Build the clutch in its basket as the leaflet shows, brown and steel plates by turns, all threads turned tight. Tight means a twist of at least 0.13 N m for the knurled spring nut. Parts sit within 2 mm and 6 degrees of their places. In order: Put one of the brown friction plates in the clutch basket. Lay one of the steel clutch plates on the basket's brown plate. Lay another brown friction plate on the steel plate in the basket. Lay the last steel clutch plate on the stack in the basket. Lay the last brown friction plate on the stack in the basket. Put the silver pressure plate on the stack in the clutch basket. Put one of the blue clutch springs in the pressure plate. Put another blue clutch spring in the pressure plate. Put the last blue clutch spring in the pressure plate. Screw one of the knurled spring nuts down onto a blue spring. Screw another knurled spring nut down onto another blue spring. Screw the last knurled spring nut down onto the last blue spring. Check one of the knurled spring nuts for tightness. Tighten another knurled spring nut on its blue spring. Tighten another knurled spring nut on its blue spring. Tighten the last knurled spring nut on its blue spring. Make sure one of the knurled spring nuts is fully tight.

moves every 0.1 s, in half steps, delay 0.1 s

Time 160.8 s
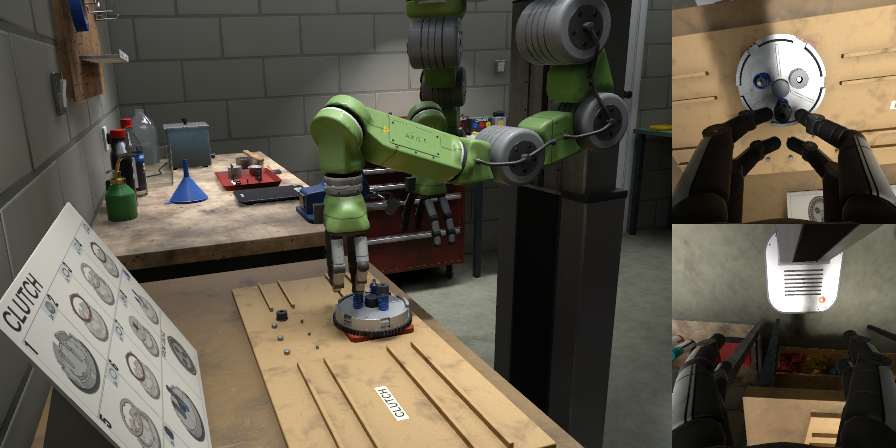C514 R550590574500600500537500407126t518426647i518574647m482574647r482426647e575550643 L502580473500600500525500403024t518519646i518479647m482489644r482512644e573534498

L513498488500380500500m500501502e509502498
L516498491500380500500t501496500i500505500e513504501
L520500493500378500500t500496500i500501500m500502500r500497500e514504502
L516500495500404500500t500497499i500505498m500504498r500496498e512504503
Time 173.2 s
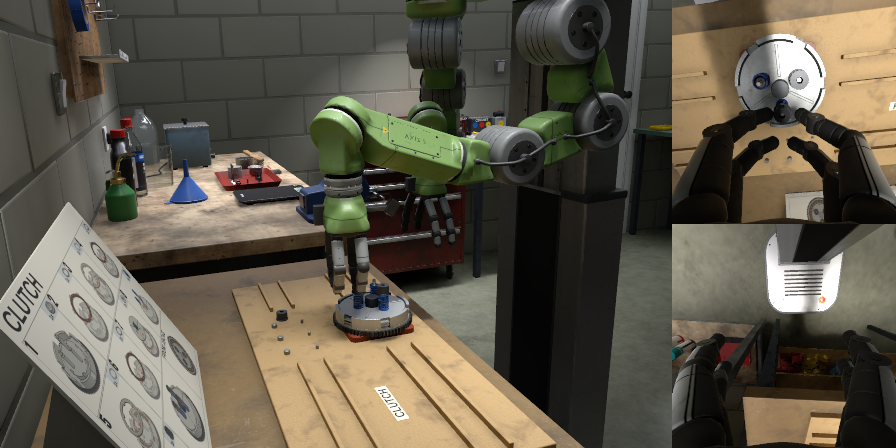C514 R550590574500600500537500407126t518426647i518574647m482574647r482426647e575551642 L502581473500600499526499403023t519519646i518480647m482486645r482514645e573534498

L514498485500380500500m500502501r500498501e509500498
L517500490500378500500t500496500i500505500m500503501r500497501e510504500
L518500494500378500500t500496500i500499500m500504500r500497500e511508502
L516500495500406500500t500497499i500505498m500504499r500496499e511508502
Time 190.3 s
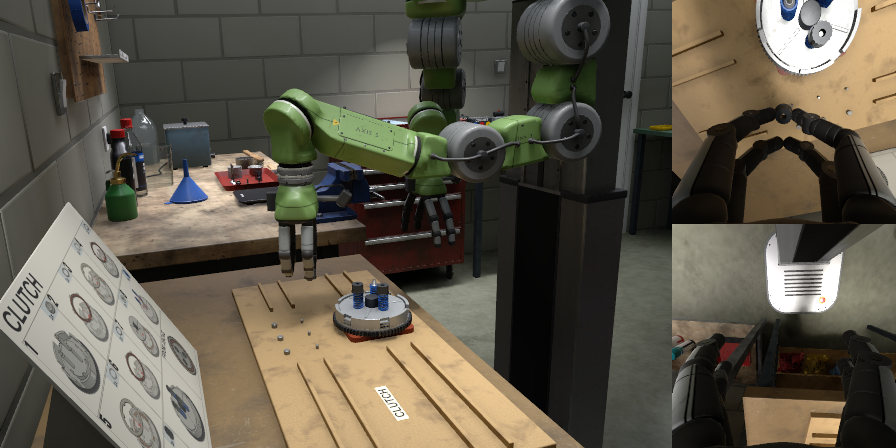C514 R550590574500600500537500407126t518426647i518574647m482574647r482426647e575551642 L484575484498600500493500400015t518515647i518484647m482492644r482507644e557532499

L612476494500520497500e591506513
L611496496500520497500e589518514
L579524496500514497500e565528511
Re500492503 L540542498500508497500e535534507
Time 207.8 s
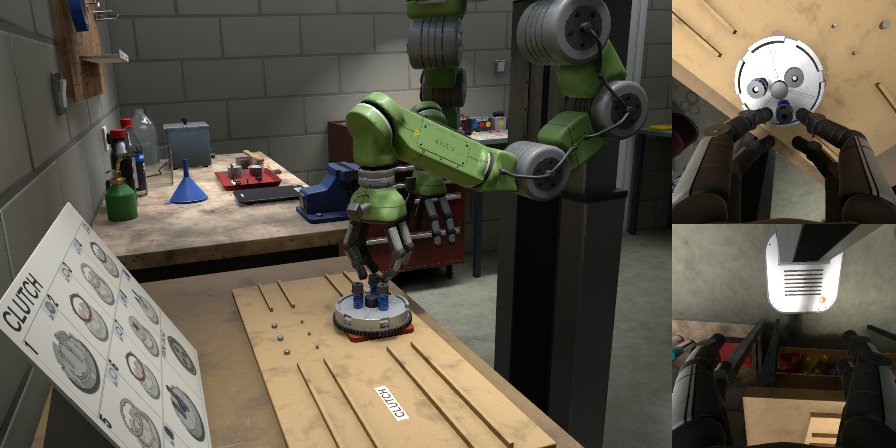C514 R550590574500600500537500407126t518426647i518574647m482574647r482426647e575551643 L515580486500600500411500546024t519520647i518480647m482482646r482518646e586543504

L484498502500388500500
L484498499500388500500
L485500496500388500500t500497500i500503500m500502500r500497500e488488497
L484500492500388500500t500495500i500506500m500504500r500495500e485496496
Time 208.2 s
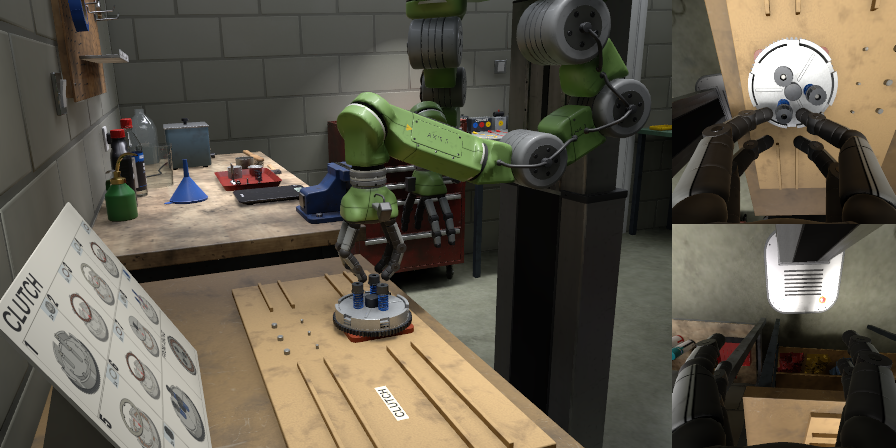C514 R550590574500600500537500407126t518426647i518574647m482574647r482426647e575551643 L512580486500600500405501468024t519520647i518480647m482480646r482520647e584537504

L486500488498386501500t500495500r500495500e486498495
L489498485498386501500t500495500i500506500m500504500r500495500e489500495
L494500485500394500500t500496500i500501499m500504500r500496500e492500496
L497500490500434500500t500499500i500503499m500501500r500499500
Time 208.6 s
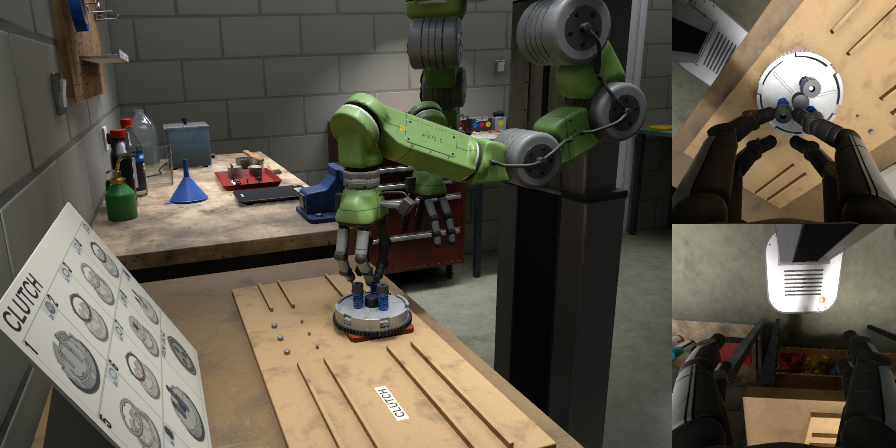C514 R550590574500600500537500407126t518426647i518574647m482574647r482426647e575551643 L509580484500600500457500410016t519515647i518483648m482484646r482514647e581537503

L500502497500484500500t500496498i500509497m500504498r500495498
L503502508500544500500t500493497i500515495m500508497r500491496
L508502514500588500500t500491496i500517494m500511496r500488495
L511500515500610500500
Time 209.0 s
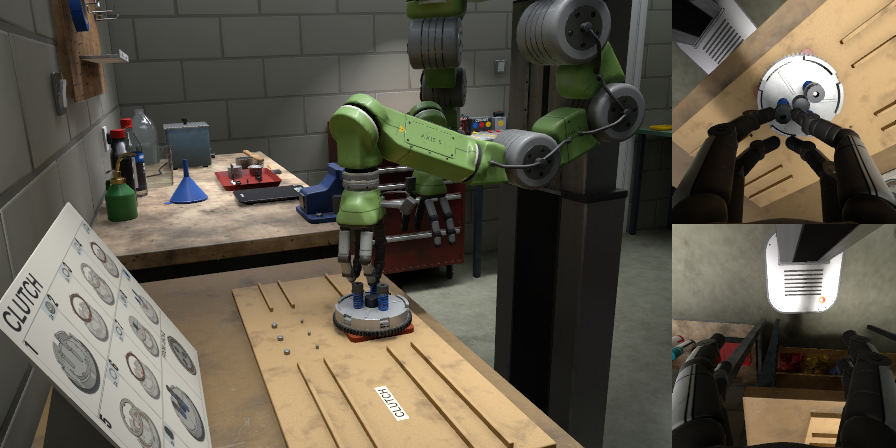C514 R550590574500600500537500407126t518426647i518574647m482574647r482426647e575551643 L509580484500600500456500410014t519514647i518484647m482490644r482508644e581537503

L514500512500612500500t500490496i500516494e511512505
L516500508500612500500m500505498e514506505
L516500505501614502500e515504504
L518500501500614500500e515504504
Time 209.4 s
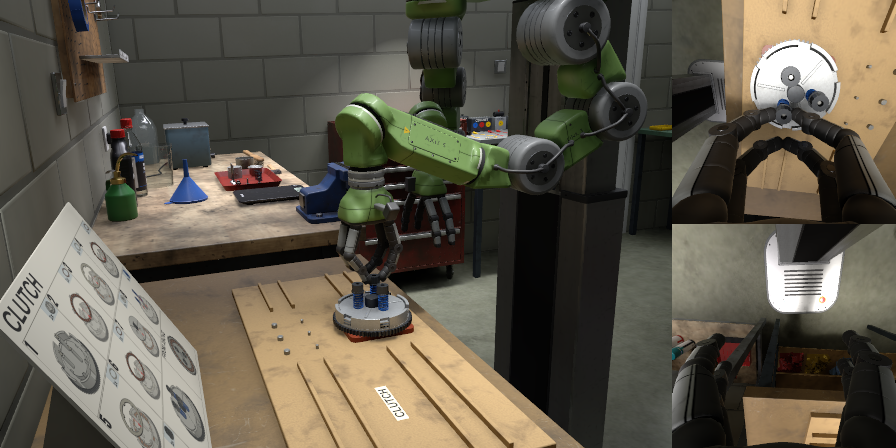C514 R550590574500600500537500407126t518426647i518574647m482574647r482426647e575551643 L512580486500600500405500469014t519514646i518484647m482493644r482505643e583540503

L519500499500612500500e511510502
Re500500500 L518500494500614500500e508520501
L517500493500606500500t500492497i500511496m500504498r500496498
L510498493500566500500t500497499i500504499m500501500r500499500
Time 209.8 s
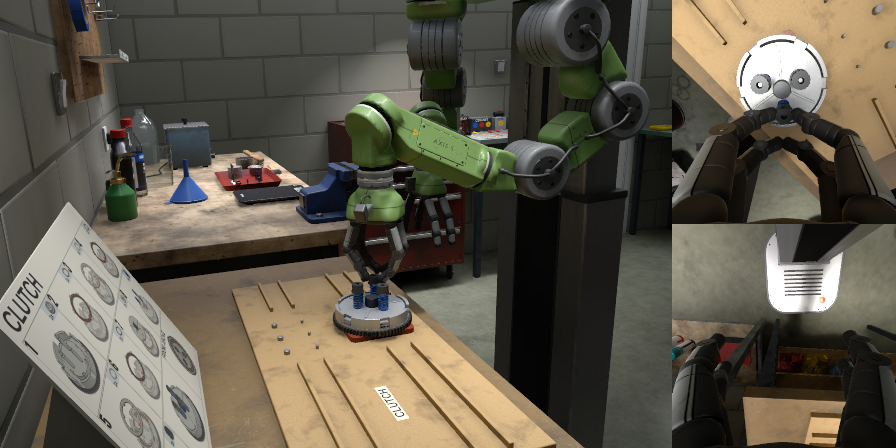C514 R550590574500600500537500407126t518426647i518574647m482574647r482426647e575551642 L515580486500600500412500547014t519515647i518485647m482493644r482505643e586542504

L503498498500516500500t500501500i500499500m500499500r500501500
L494498502502456499500t500501500i500499500
L489498505502412499500t500502500i500498500m500498500r500502500
L485498503500390500500t500502500i500498500m500497500r500503500
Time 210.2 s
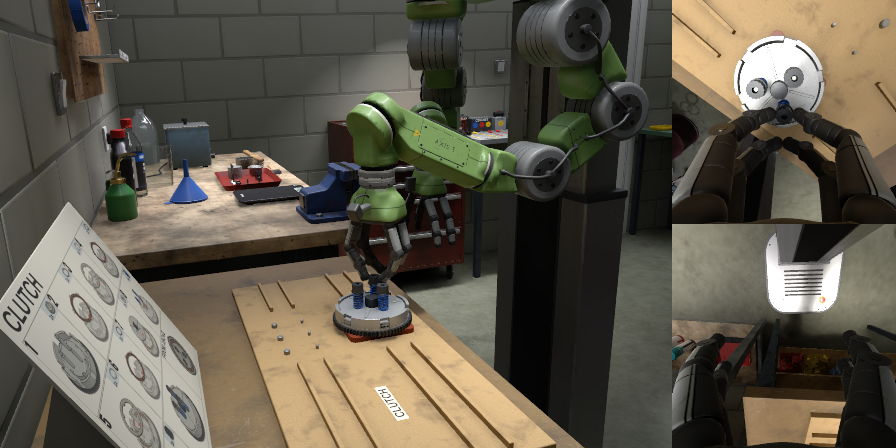C514 R550590574500600500537500407126t518426647i518574647m482574647r482426647e575551642 L515580486500600500411500546018t519517647i518483647m482491644r482507644e586543504

L484500502500388500500t500504500i500495500m500494501r500508501
L484500499500388500500t500503500i500497500m500492502r500510502
Re500498500 L485500496500386500500t500495500i500505500m500498503r500503503e486490498
L485498493500386500500i500507499m500501502e485494496
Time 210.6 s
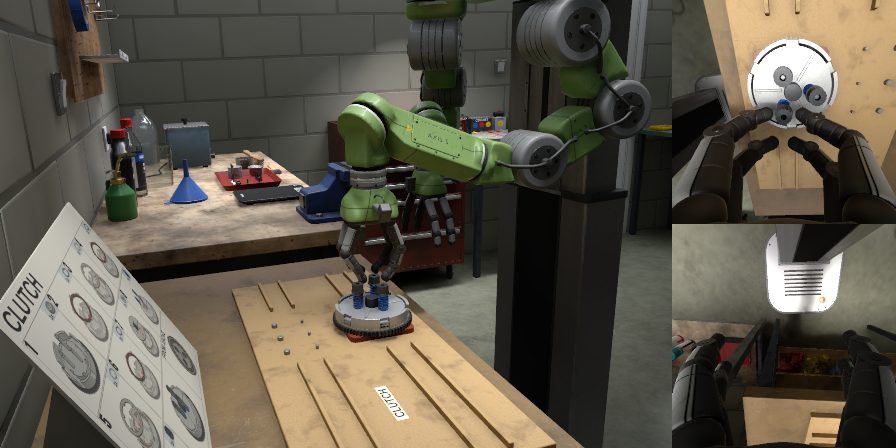C514 R550590574500600500537500407126t518426647i518574647m482574647r482426647e575551642 L512580486500600500405500468025t519520647i518479647m482485645r482514645e584537504

L487498489500388500500t500494499i500507499e486496495
L489498485500388500500i500505498m500502499r500498499e486496495
L494500485500396500500t500494497i500510496m500506497r500494497e489498495
L497500490498434501500t500491496i500515494m500511495r500490495e496498498
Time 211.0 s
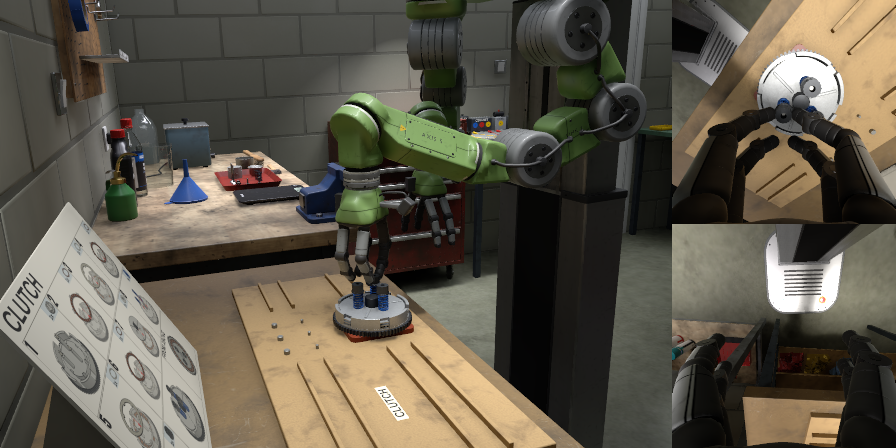C514 R550590574500600500537500407126t518426647i518574647m482574647r482426647e575550643 L509580484500600501457501410016t519515647i518483647m482488646r482512646e581536503

L500502497498484501500r500490496e500502500
L502502506500542500500i500515494
L507500512500586500500
L511500515500610500500r500496498
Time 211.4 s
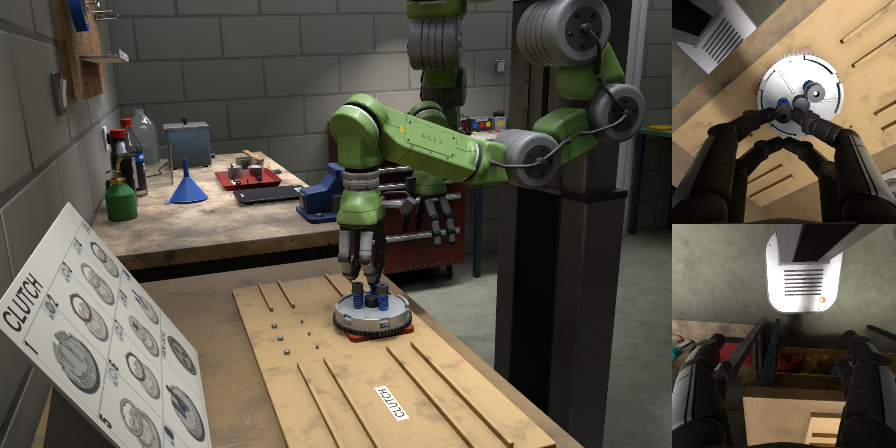C514 R550590574500600500537500407126t518426647i518574647m482574647r482426647e575550643 L509580484500600500456500410014t519514646i518484647m482494644r482506644e581537503

L514502512500614500500
L516500508500614500500e512506503
L516500505500612500500e515500504
L518500501500612500500e515502504
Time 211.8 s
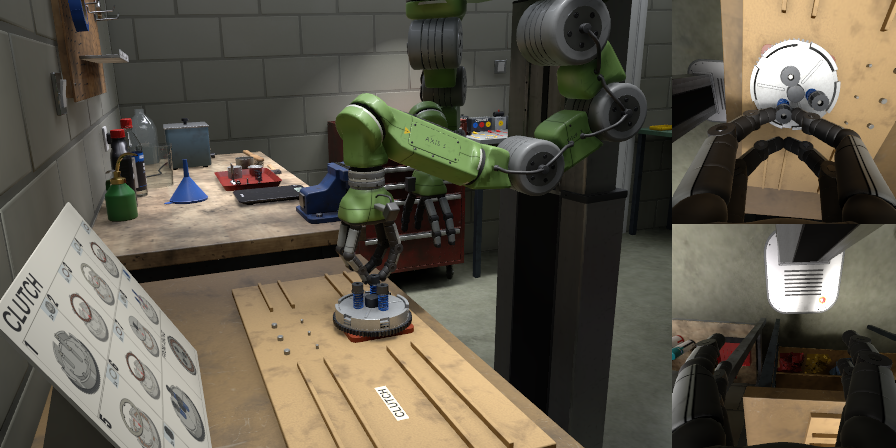C514 R550590574500600500537500407126t518426647i518574647m482574647r482426647e575550643 L512580486500600500405500469014t519514646i518484647m482494644r482506643e583540503

L519500499500614500500
L518500494500614500500
L516500491500606500500t500493498i500510497m500503499r500497499
L510498493500566500500t500498499i500504499m500501499r500499499
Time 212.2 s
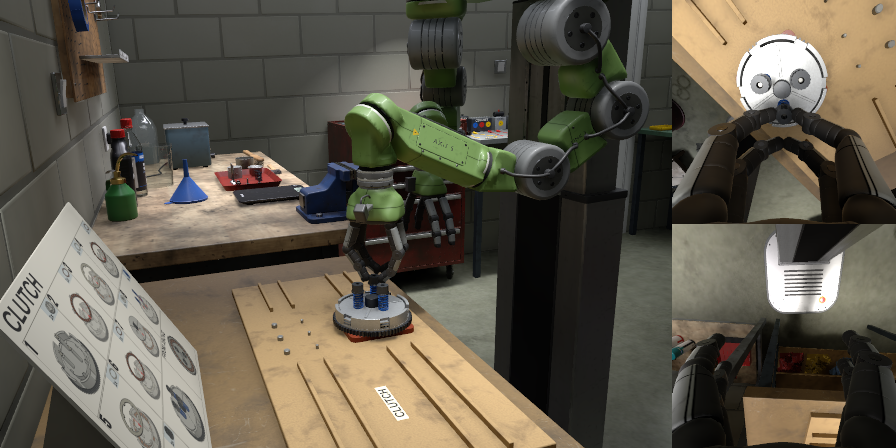C514 R550590574500600500537500407126t518426647i518574647m482574647r482426647e575550643 L515580486500600500412500547014t519515646i518485646m482494644r482506643e586542504

Lt500501500i500499500m500499500r500501500
Lt500501500m500499500r500501500
Lt500501500i500498500m500498500r500502500
L500498500t500502500i500497500m500497500r500503500
Lt500504499i500496499m500496500r500504500
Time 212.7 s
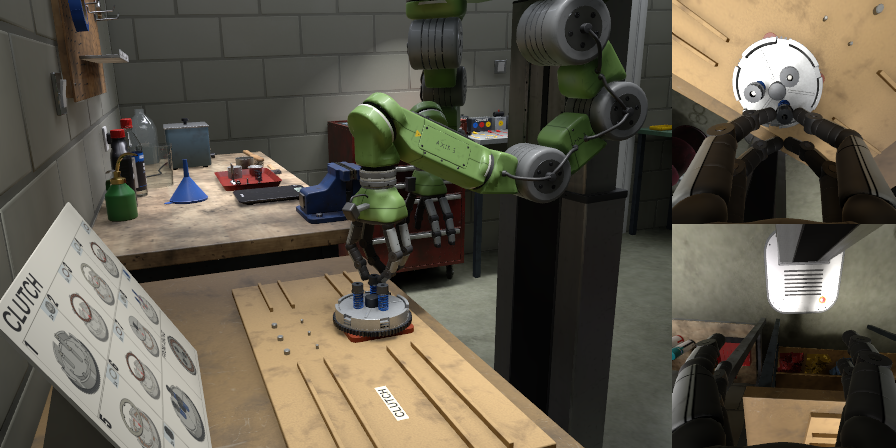C514 R550590574500600500537500407126t518426647i518574647m482574647r482426647e575550643 L516580485500600500422500563018t519517647i518483647m482492644r482508644e586543504

Li500498500m500496501r500504501
Lt500501500m500493502r500507502
L501500502500492500500m500493502r500507502
L495500504500454500500m500493502r500507502
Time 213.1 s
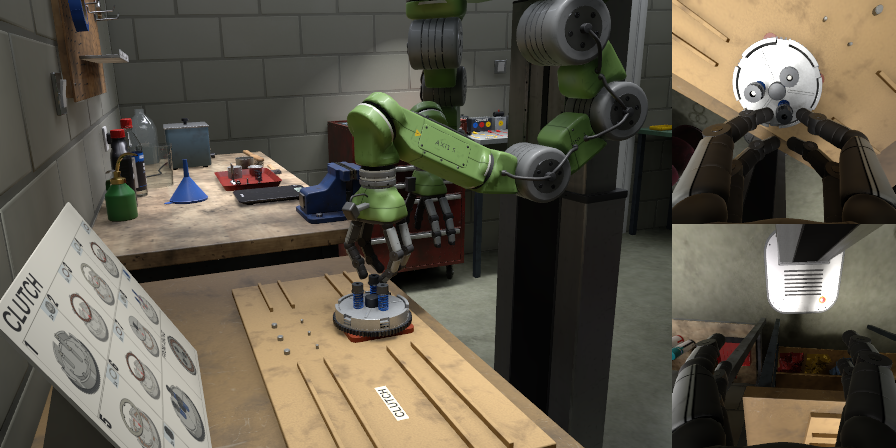C514 R550590574500600500537500407126t518426647i518574647m482574647r482426647e575550643 L516580486500600500422500563024t519521646i518480647m482488644r482512644e586543504

L489500505500414500500
L486500505500392500500i500499500m500497501r500503501
L484500502500388500500
L484500499500386500500
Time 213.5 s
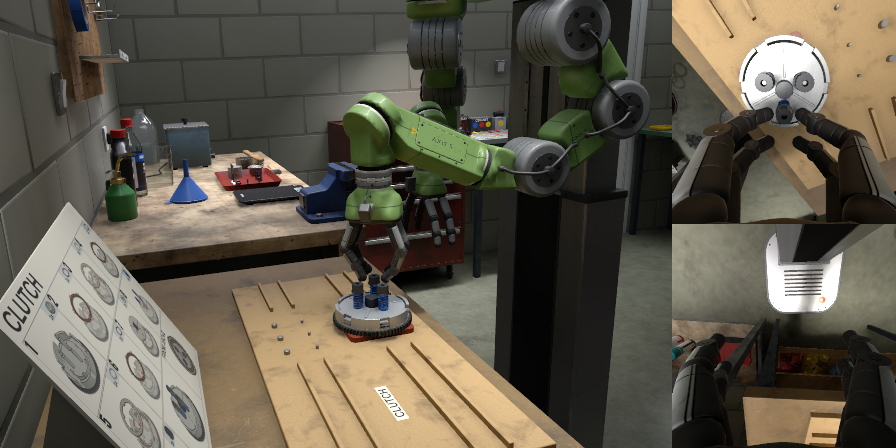C514 R550590574500600500537500407126t518426647i518574647m482574647r482426647e575550643 L514580486500600500402500518023t519520647i518480647m482481646r482519646e585540504

L484498495500388500500t500497500i500503500m500502500r500498500e488488497
L486498491500388500500t500495500i500505500m500505500r500495500e486496495
L487498489500388500500i500505500e486498495
L491500487500386500500t499495500i500505500m500505500r500495500e489500495
